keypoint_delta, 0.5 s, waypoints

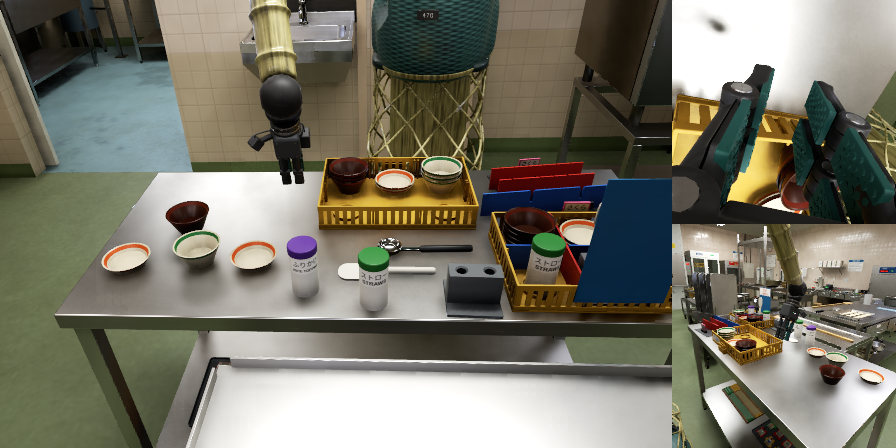R -126 569 1074, -1 93 37, -3 -37 93, 26. Base. Camera 697, -2 56 83, 100 4 0

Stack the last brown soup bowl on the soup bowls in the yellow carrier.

R337506419492498508482496506 B500500500
